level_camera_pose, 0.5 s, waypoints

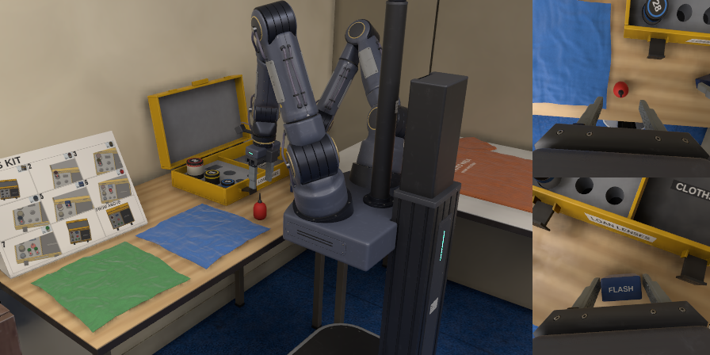R 105 735 1769, -34 94 8, 23 1 97, 75. L -14 650 1544, -7 100 5, 63 0 78, 65. Base. Camera 778, 0 38 92, 100 0 0
R526684692466594508523501597075 L496663636493600505563500578065 B500500500

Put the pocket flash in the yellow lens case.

R526684692466594508523500597069
